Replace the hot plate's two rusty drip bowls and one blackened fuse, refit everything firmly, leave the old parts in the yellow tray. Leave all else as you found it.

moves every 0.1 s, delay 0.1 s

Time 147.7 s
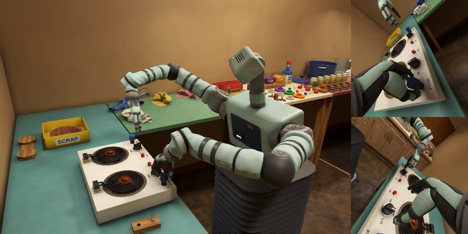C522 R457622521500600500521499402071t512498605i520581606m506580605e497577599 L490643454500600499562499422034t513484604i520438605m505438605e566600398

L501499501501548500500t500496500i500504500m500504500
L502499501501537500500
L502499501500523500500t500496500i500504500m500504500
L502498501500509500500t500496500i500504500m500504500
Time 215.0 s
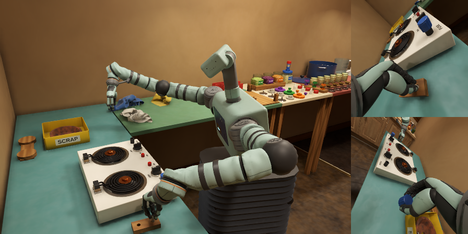C522 R417622580500600500486500401020t512522604i520555605m505556605e483606619 L483657420500600500579500439002t512471605i517457606m503455605e569589399

Rt502516496i499492498 L501475501
Rt501515496i499493498m500492497 L501467501
Rt501514496m500493497 L501457501
Rt501513496i499494498 L499453507
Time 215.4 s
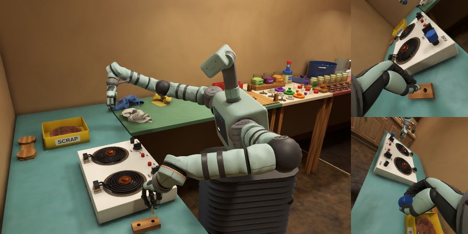C522 R417622580500600500486500401021t513522604i520555605m506556605e483606619 L483642420500600500579500439002t512471605i517457606m503455605e572587400

L496457520
Rt501514496 L492468533t502492498
Rt502518495i499492498m499491497 L488483543i500501499
Rt502521493i498491497m499490496 L486494549i500500499
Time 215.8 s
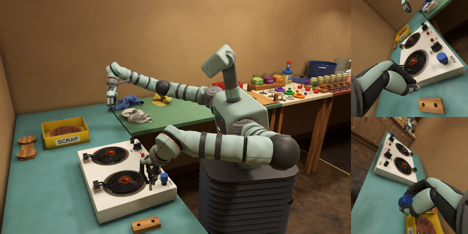C522 R417622580500600500486500401021t512522604i520554605m506556605e483606619 L480629431500600500579500439002t513471605i517457606m503455605e570586400

L486498551t501493498i500500499
Rt502520494 L487499551e464500504
L487498551i500500499e462497507
L487498550t501493498i500500499
